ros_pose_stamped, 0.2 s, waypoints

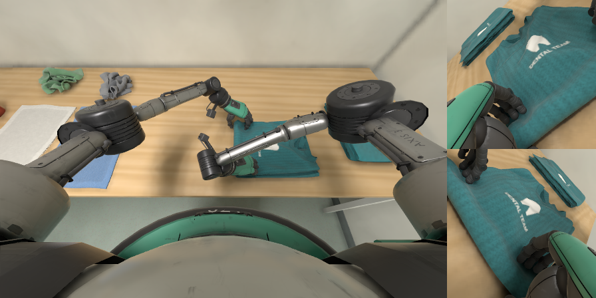R 309 -64 819, 3 -7 -100, 43 -90 8, 48, tips 16 16 124, 21 79 125, 4 78 125, -13 78 122, -28 80 109. L 514 -68 819, 0 -8 -100, 13 99 -8, 48, tips 16 -15 125, 21 -79 126, 4 -79 125, -13 -78 122, -28 -79 109. Base. Head 0 57. Camera 92 0 1356, 49 0 -87, 0 -100 0
right_pose: {position: {x: 0.3094, y: -0.0644, z: 0.8186}, orientation: {x: 0.975, y: 0.219, z: 0.007, w: 0.038}}
right_gripper: {position: 0.0477}
right_thumb: {thumb_x: 0.0155, thumb_y: 0.0159, thumb_z: 0.1242}
right_index: {index_x: 0.0209, index_y: 0.0787, index_z: 0.1253}
right_middle: {middle_x: 0.0040, middle_y: 0.0784, middle_z: 0.1248}
right_ring: {ring_x: -0.0126, ring_y: 0.0782, ring_z: 0.1217}
right_little: {little_x: -0.0278, little_y: 0.0796, little_z: 0.1092}
left_pose: {position: {x: 0.5139, y: -0.0681, z: 0.8194}, orientation: {x: 0.067, y: 0.997, z: -0.041, w: 0.001}}
left_gripper: {position: 0.0484}
left_thumb: {thumb_x: 0.0155, thumb_y: -0.0153, thumb_z: 0.1246}
left_index: {index_x: 0.0212, index_y: -0.0787, index_z: 0.1255}
left_middle: {middle_x: 0.0043, middle_y: -0.0786, middle_z: 0.1252}
left_ring: {ring_x: -0.0126, ring_y: -0.0784, ring_z: 0.1218}
left_little: {little_x: -0.0275, little_y: -0.0787, little_z: 0.1090}
base: {forward: 0.0000, left: 0.0000, turn_left: 0.000}
head: {pan: 0.001, tilt: 1.000}

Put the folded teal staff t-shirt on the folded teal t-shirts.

right_pose: {position: {x: 0.3104, y: -0.0667, z: 0.8157}, orientation: {x: 0.975, y: 0.219, z: 0.006, w: 0.033}}
right_gripper: {position: 0.0401}
right_thumb: {thumb_x: 0.0146, thumb_y: 0.0186, thumb_z: 0.1245}
right_index: {index_x: 0.0209, index_y: 0.0736, index_z: 0.1253}
right_middle: {middle_x: 0.0040, middle_y: 0.0744, middle_z: 0.1248}
right_ring: {ring_x: -0.0126, ring_y: 0.0732, ring_z: 0.1217}
right_little: {little_x: -0.0278, little_y: 0.0745, little_z: 0.1091}
left_pose: {position: {x: 0.5140, y: -0.0708, z: 0.8166}, orientation: {x: 0.067, y: 0.997, z: -0.038, w: 0.001}}
left_gripper: {position: 0.0404}
left_thumb: {thumb_x: 0.0150, thumb_y: -0.0193, thumb_z: 0.1246}
left_index: {index_x: 0.0212, index_y: -0.0737, index_z: 0.1256}
left_middle: {middle_x: 0.0043, middle_y: -0.0737, middle_z: 0.1252}
left_ring: {ring_x: -0.0126, ring_y: -0.0734, ring_z: 0.1218}
left_little: {little_x: -0.0275, little_y: -0.0726, little_z: 0.1090}
base: {forward: 0.0000, left: 0.0002, turn_left: 0.000}
